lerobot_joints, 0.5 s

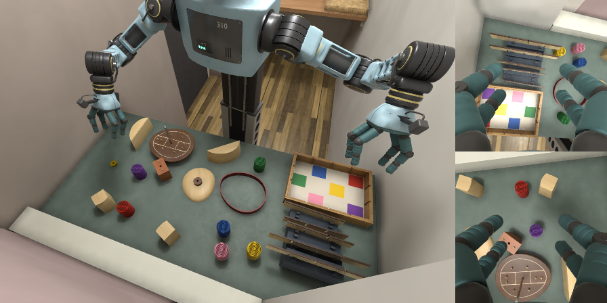R joints 23 48 -22 126 -136 93 -52, 485 -231 1179, 47 8 -88, 8 -100 -5, 63, tips 19 -40 131, 19 39 131, -19 39 131, -19 -40 131. L joints -38 54 79 120 -99 101 -78, 329 540 1314, 52 3 -85, 28 -95 13, 64, tips 19 40 131, 19 -40 131, -19 -40 131, -19 40 131. Torso joints 924. Base. Camera 731 388 1769, -49 -29 -82, -47 88 -3
{"right_j1.pos": 23.1, "right_j2.pos": 47.7, "right_j3.pos": -21.7, "right_j4.pos": 126.4, "right_j5.pos": -135.5, "right_j6.pos": 93.3, "right_j7.pos": -52.5, "right_grip.pos": 56, "right_thumb_x.pos": 18.6, "right_thumb_y.pos": -39.7, "right_thumb_z.pos": 131.1, "right_index_x.pos": 18.6, "right_index_y.pos": 39.2, "right_index_z.pos": 131.4, "right_middle_x.pos": -18.6, "right_middle_y.pos": 39.2, "right_middle_z.pos": 131.4, "right_ring_x.pos": -18.6, "right_ring_y.pos": -39.5, "right_ring_z.pos": 131.2, "left_j1.pos": -38.1, "left_j2.pos": 54.3, "left_j3.pos": 79.4, "left_j4.pos": 119.8, "left_j5.pos": -99.2, "left_j6.pos": 101.0, "left_j7.pos": -77.9, "left_grip.pos": 58, "left_thumb_x.pos": 18.6, "left_thumb_y.pos": 40.1, "left_thumb_z.pos": 131.3, "left_index_x.pos": 18.6, "left_index_y.pos": -40.4, "left_index_z.pos": 130.8, "left_middle_x.pos": -18.6, "left_middle_y.pos": -40.4, "left_middle_z.pos": 130.8, "left_ring_x.pos": -18.6, "left_ring_y.pos": 40.4, "left_ring_z.pos": 130.8, "t1.pos": 924.3, "forward.pos": 0.0, "left.pos": 0.0, "turn_left.pos": 0.0}

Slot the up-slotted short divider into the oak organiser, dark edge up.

{"right_j1.pos": 23.8, "right_j2.pos": 46.9, "right_j3.pos": -24.4, "right_j4.pos": 126.0, "right_j5.pos": -142.1, "right_j6.pos": 94.5, "right_j7.pos": -48.1, "right_grip.pos": 57, "right_thumb_x.pos": 18.6, "right_thumb_y.pos": -40.2, "right_thumb_z.pos": 131.2, "right_index_x.pos": 18.6, "right_index_y.pos": 39.8, "right_index_z.pos": 131.4, "right_middle_x.pos": -18.6, "right_middle_y.pos": 39.8, "right_middle_z.pos": 131.4, "right_ring_x.pos": -18.6, "right_ring_y.pos": -40.1, "right_ring_z.pos": 131.4, "left_j1.pos": -40.0, "left_j2.pos": 53.9, "left_j3.pos": 79.8, "left_j4.pos": 119.4, "left_j5.pos": -99.2, "left_j6.pos": 100.6, "left_j7.pos": -77.4, "left_grip.pos": 58, "left_thumb_x.pos": 18.5, "left_thumb_y.pos": 40.3, "left_thumb_z.pos": 131.3, "left_index_x.pos": 18.6, "left_index_y.pos": -40.8, "left_index_z.pos": 131.5, "left_middle_x.pos": -18.6, "left_middle_y.pos": -40.8, "left_middle_z.pos": 131.5, "left_ring_x.pos": -18.6, "left_ring_y.pos": 40.8, "left_ring_z.pos": 131.5, "t1.pos": 924.8, "forward.pos": -0.1, "left.pos": 0.0, "turn_left.pos": 0.0}
